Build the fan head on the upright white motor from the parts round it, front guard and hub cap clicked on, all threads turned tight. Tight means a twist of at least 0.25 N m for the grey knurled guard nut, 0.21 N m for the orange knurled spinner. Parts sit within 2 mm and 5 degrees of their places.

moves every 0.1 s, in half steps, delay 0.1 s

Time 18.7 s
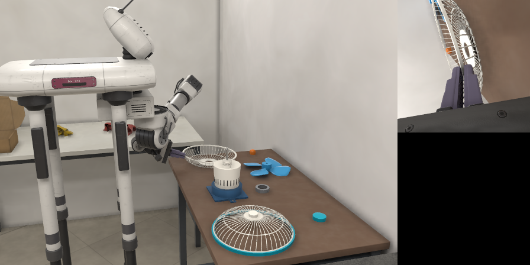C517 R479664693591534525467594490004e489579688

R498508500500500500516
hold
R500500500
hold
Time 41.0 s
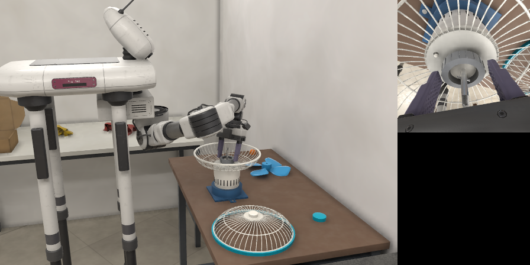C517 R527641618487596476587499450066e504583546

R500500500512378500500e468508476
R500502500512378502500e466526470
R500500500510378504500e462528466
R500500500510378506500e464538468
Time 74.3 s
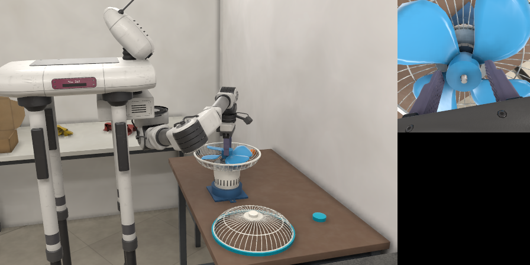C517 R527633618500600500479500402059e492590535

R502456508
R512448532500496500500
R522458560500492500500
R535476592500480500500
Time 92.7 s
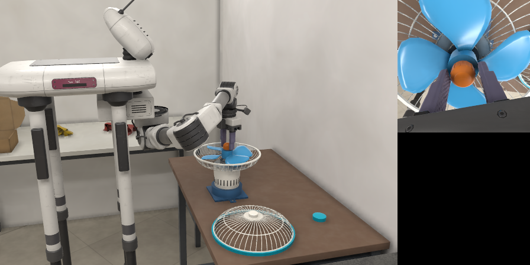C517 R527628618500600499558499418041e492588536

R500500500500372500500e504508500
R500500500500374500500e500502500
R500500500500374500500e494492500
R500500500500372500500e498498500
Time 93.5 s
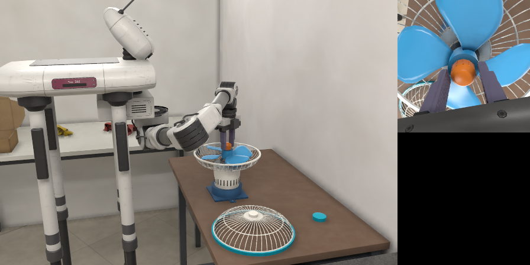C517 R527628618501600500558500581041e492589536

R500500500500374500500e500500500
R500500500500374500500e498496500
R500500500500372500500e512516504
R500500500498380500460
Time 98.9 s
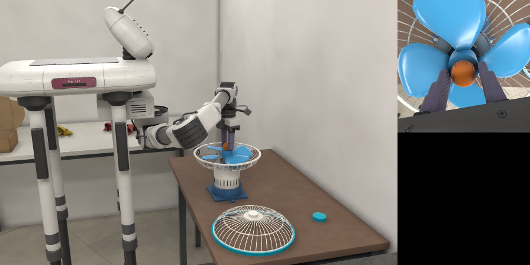C517 R527628618501600499557499418040e491588536

R500500500500372500500e500500502
R500500500500372500500e502504500
R500500500500372500500e502504500
R500500500500372500500e498496502
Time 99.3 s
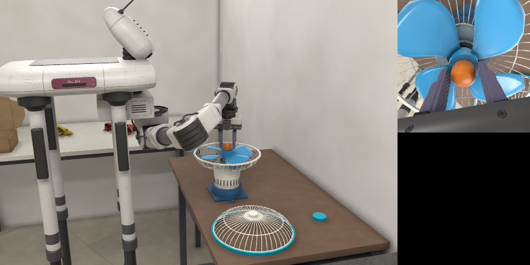C517 R527628618501600500600499494040e492589536

R500500500500374500500e494492500
R500500500498374500500e502504498
R500500500498372500500e504504500
R500500500500372500500e500502500
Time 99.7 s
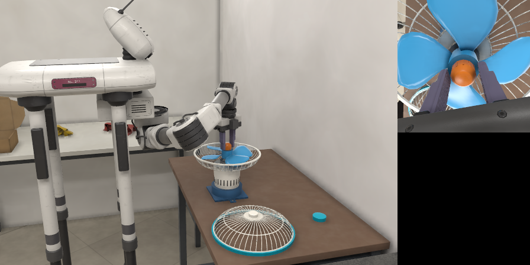C517 R527628618501600499567500574040e492589536

R500500500500372500500e494492500
R500500500500372500500e500500500
R500500500498372500500e502500500
R500500500500374500500e514526500
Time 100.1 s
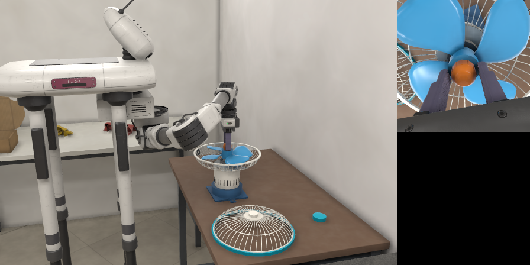C517 R527628618501600500495500600040e492589536

R500500500500382500460
R500500500500422500500
R500500500498468500500
R500500500
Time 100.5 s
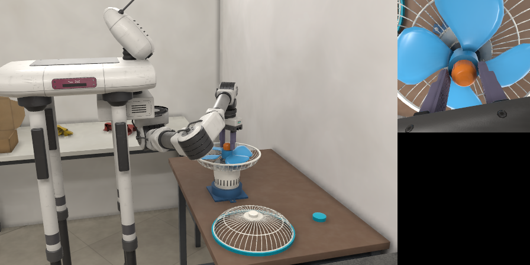C517 R527628618501600500426500567035e496596536

hold
R500500500500500500500
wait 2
R500500498500550500500
R500500498500600500500e466442498
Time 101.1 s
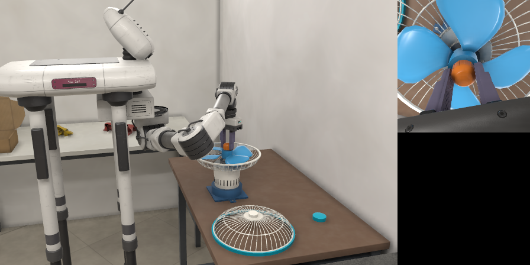C517 R527628618501600500425501566030e496596536

R500500498500626500500
R500500498500628500500e454424504
R500500498500628500500
R500500500502630500500e472458506
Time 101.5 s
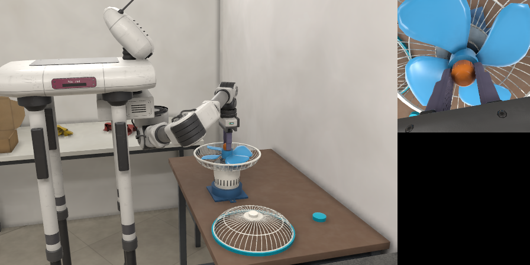C517 R527628618500600499492501600030e489583536

R500500500502630500500e492492500
R500500500500628500500e506510498
R500500500500626498500e502506498
R502500500500628498500e500502498
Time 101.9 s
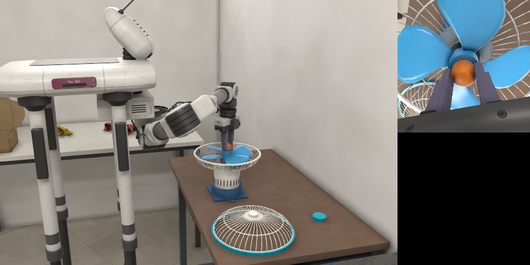C517 R527628618500600499566501576030e486578537

R502500500500628498500e498496500
R502500500500628498500e498500498
R502500500500628498500e500504498
R502500500500628498500e498498500
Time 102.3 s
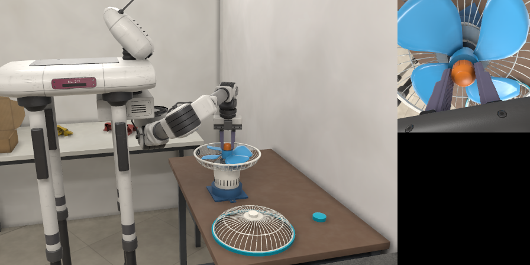C517 R527628618500600499599500485030e486578537

R502500500500628498500e496496498
R502500500500628498500e498498500
R502500500500628498500e500502500
R502500500500628498500e502504500
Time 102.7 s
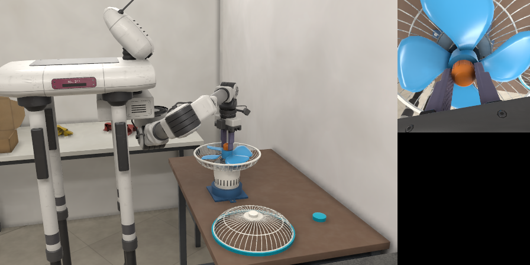C517 R526628618500600500550500413030e486579537

R502500500498628498500e498492502
R502500498498628498500e498494502
R502500498498628498500e502502500
R502500498498618500510e500496502
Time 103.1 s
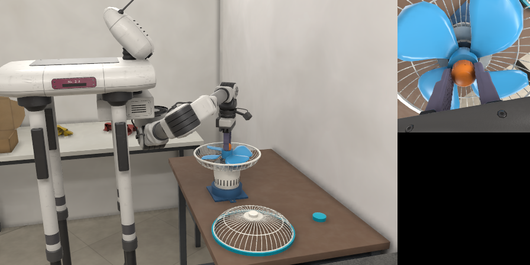C517 R526629618500600500463500407030e486578537

R502500498498578500500e500494502
hold
R502500498498506500500
hold
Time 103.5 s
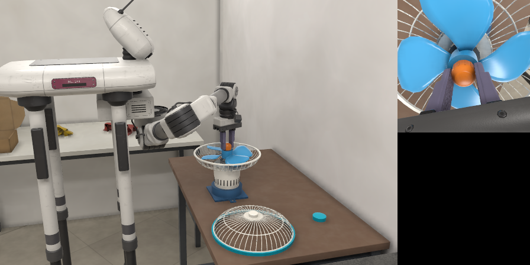C517 R527629618500600500419500441035e486579537

hold
hold
hold
R500500500500450500500
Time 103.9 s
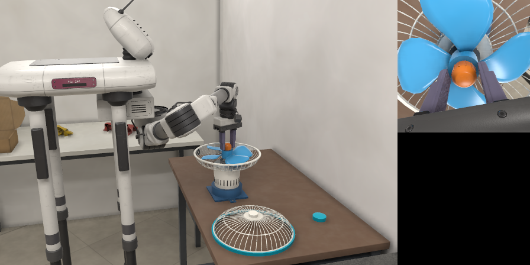C517 R527629618500600499419500441040e486578537

R500500500500400500500
R500500500500374500500
R500500500500374500500e524542498
R500500502500372500500e508512500
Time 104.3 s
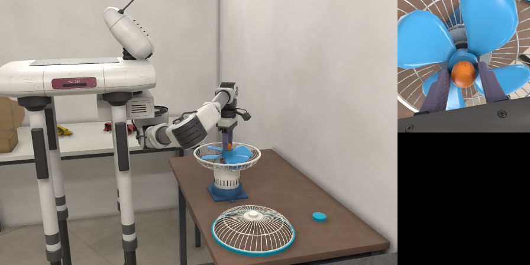C517 R527628618500600499472500404040e491587536

R500500500500372500500e496490502
R500500500500372500500e500500500
R500500498498374500500e500500500
R500500500500372500500e500502500
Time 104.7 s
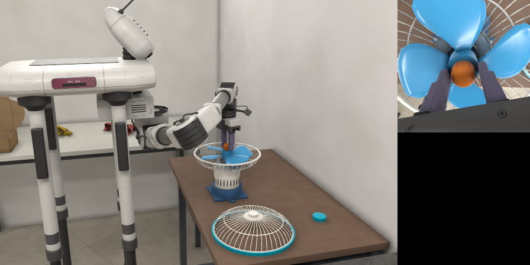C517 R527628618500600499548499412040e492588536

R500500500500372500500e500502500
R500500500500372500500e504508500
R500500500500374500500e500500500
R500500500500374500500e494492500
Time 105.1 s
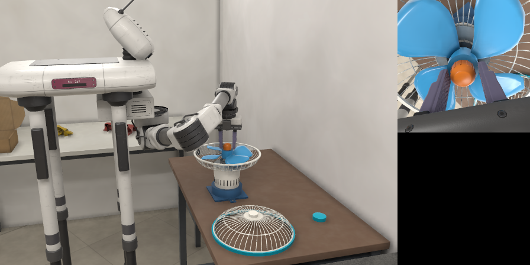C517 R527629618501600499600499494040e492589536

R500500500500372500500e498498500
R500500500500372500500e502504500
R500500500500372500500e502502502
R500500500500374500500e500500500
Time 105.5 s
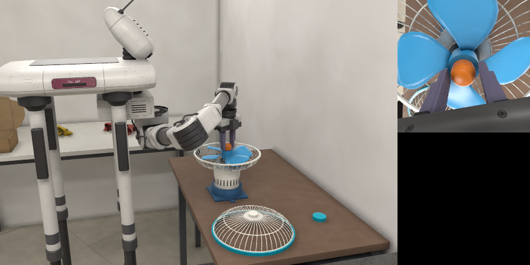C517 R527628618501600500575500566040e492589536

R500500500500372500500e504508500
R500500500500372500500e502504500
R500500500498372500500e498492502
R500500500498374500500e506506500
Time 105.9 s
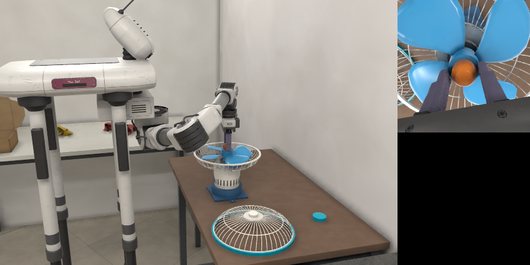C517 R527629618500600500495500600040e492590536

R500500500500382500460
R500500502500422500500
R500500500500468500500
hold
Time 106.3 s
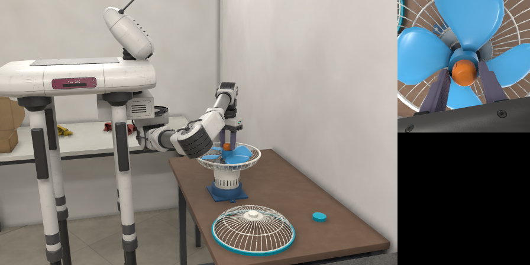C517 R527629618500600500426501567035e495595536

R500500498
hold
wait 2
R500500498500550500500e482468500
R500500498500598500500
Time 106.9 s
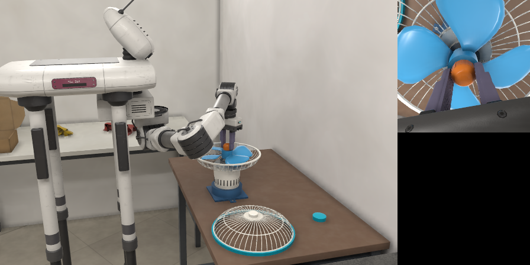C517 R527629618500600500425500566031e496595536

R500500498500624500500e456426502
R500500498500626500500
R500500498500628500500e468448506
R500500498500628500500e482472504
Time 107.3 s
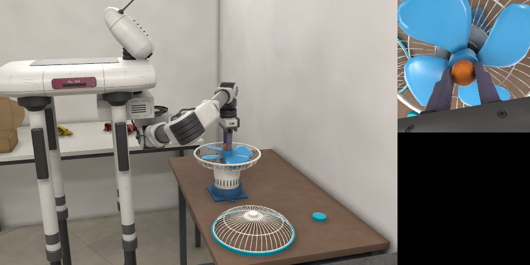C517 R527629618500600500490500600031e488583536

R500500500500628500500e494490502
R500500500500626500500e500500500
R500500500500626500500e502504498
R500500500500626500500e498496500
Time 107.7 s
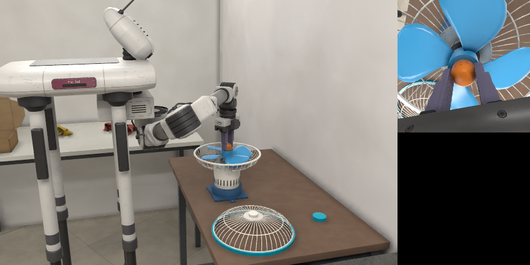C517 R527629618500600499571500570031e486579537

R500500500500624500500e498496500
R502500500500624500500e500498500
R502500500500626500500e504504500
R502500500500626498500e504508498
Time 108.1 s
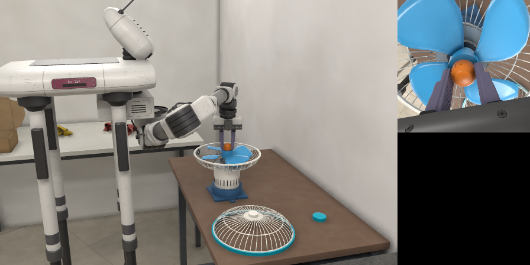C517 R527629618500600499600500490031e486579537

R502500500500626498500e500500500
R502500500500626500500e498494500
R502500500500626498500e498496500
R502500500500626498500e502504500
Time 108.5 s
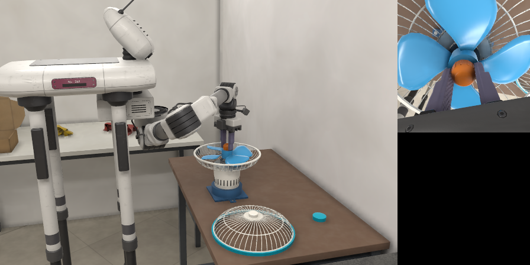C517 R526629618500600499555499417031e486579537

R502500500500624500500e498498500
R502500500500624500500e498496502
R502500498500626500500e498498500
R502500498500622500500e502504500
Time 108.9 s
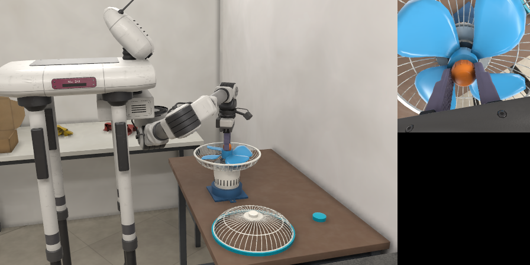C517 R526629618500600499482499402031e486579537

R502500498500600500500e504506500
R502500498500570500500
R502500498500538500500
hold
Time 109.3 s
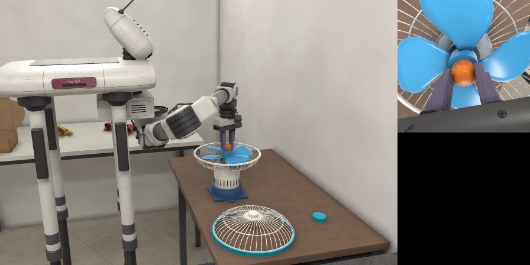C517 R526629618500600500417500444031e486579537

hold
hold
R502500498498504498511
hold
hold
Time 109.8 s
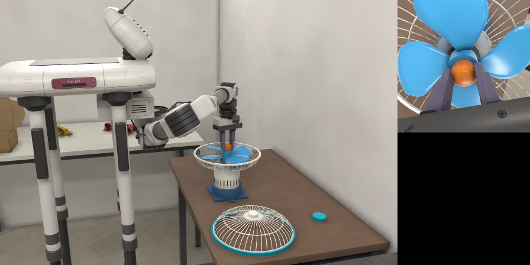C517 R527629618500600500414500449031e486578537

hold
R500500498500502500500
R500500500
hold
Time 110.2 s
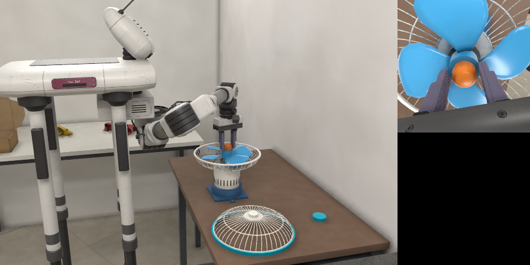C517 R527629618500600499413500450042e485578537

hold
hold
R500478500
R500458496500500500510e496492502
R502452482e488498496
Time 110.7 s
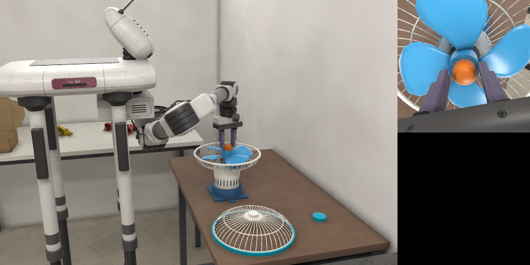C517 R527626618500600499413500450042e485577538

R508464460
R517482428
R523502398500498500500
R525520380500496500500
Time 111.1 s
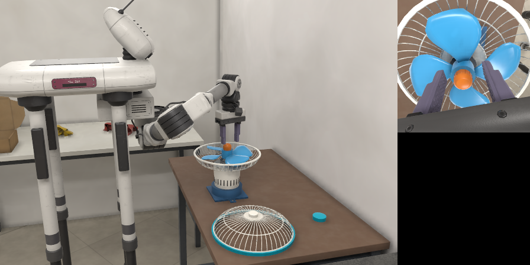C517 R529620607500600500413500450052e480579535

R527530376500496500500e426534469
R525538376500496500500e426524477
R525544376498496500500e436526482
R525550378498496500500e442516488
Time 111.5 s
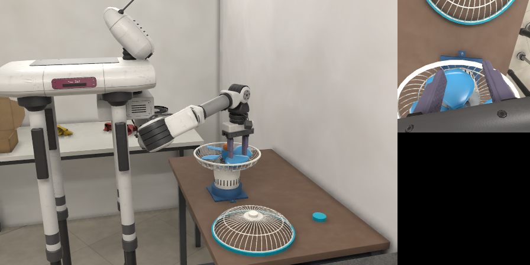C517 R534626582500600500415500448052e466587528

R527556380500496500500e454516492
R525560382500496498500
R525566388498496498500
R523572396498496500500
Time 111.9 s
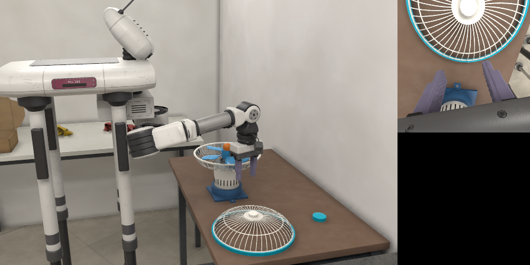C517 R540638558500600501416500445052e456592526

R521574410498496500500
R514566438
R510550466
R504528488
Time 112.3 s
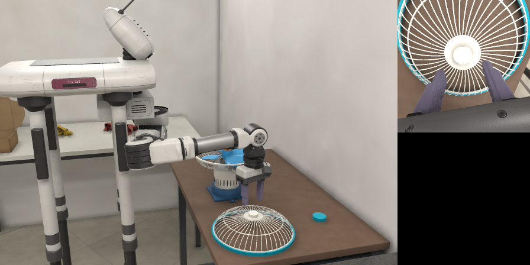C517 R543651542499600501417500444052e454601524

hold
hold
R502500500
R502502500
R504518500
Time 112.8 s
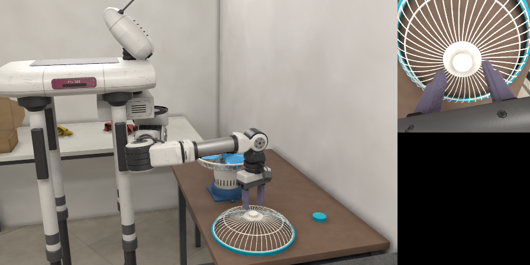C517 R543654541500600500417500444052e454602524

R506534498
R504542498
R502536500
R500520500
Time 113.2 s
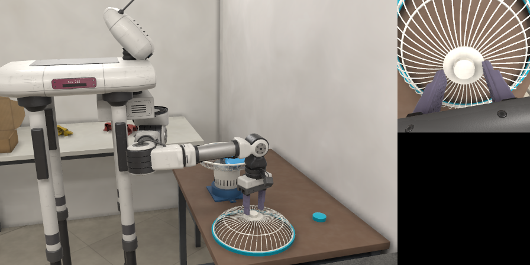C517 R544658541500600500417500444052e455605523

hold
R500500500
R500500500500500500460
R500500500500500500460
R500500500500500500460
hold
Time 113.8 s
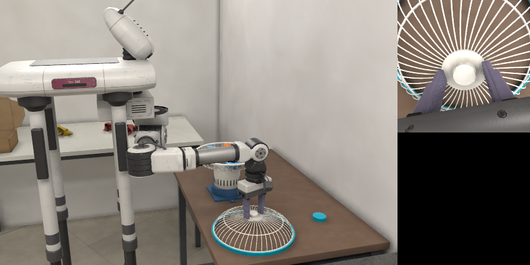C517 R544662541500600500417500444052e455606523

R500500500500500500462
hold
hold
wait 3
R500474500
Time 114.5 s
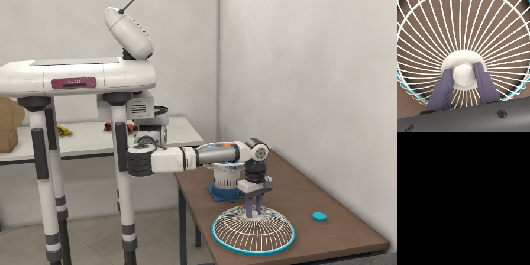C517 R544662541500600500417500444031e455606523

R500446500
R500412500
R500390500e506450508
R500374500e508444510
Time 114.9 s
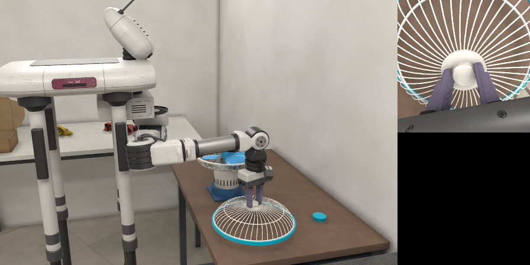C517 R544649541500600500417500444031e455601524

R500370502e508442512
R498370510
R496376524
R490390552
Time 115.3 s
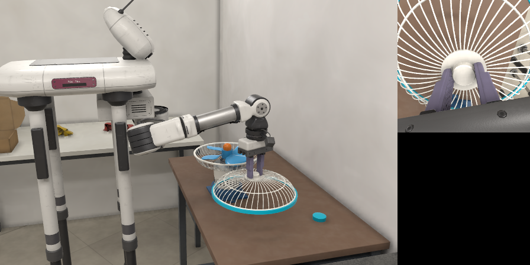C517 R544623542500600500417500444030e457589526

R483406580
R477428604e510460516
R473448616e520478512
R471466624500500500500e530490508
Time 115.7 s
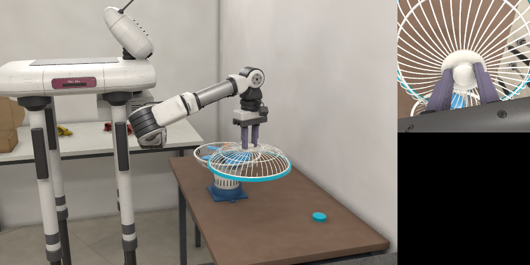C517 R540605560500600500417500444030e459578530

R471480628e540494508
R471492630e550498508
R471502630e560502510
R473514630e566500514
